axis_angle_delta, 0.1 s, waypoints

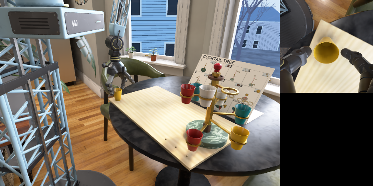R 187 423 86, 0 0 -100, 44 90 0, 67, tips 0 -46 176, 30 125 157, 0 44 178, -30 125 157. Base. Camera 452 -564 513, -11 91 -41, 99 12 -1

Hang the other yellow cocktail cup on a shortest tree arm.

position: 0.0 0.0 -0.2; rotation: 0.91 0.18 0.36 0.4; gripper: 6.3; thumb: 0.0 0.3 0.0; index: 0.0 0.1 0.0; middle: 0.0 -0.3 0.0; ring: 0.0 0.1 0.0
base: 0.0 -0.1 0.0
